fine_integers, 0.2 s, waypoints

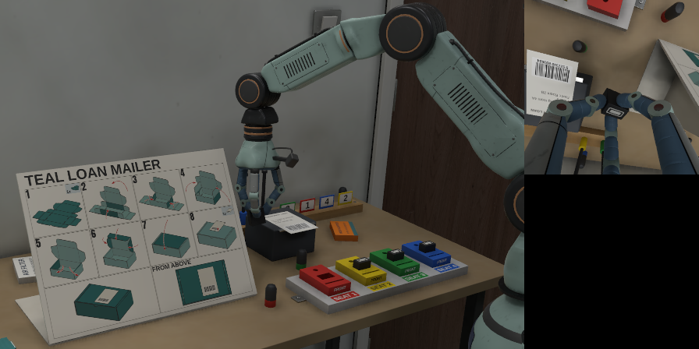R 520 38 128, -10 8 -99, 63 78 0, 18, tips 0 -16 146, 15 8 146, -16 8 146. Base. Camera -263 1409 702, 47 -83 -30, -86 -51 5
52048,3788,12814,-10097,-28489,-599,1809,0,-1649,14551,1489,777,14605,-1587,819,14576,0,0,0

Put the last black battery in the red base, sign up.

50524,4177,13114,-13633,-26919,-40,324,0,-673,14069,-211,77,13605,-87,219,13776,9,22,-1
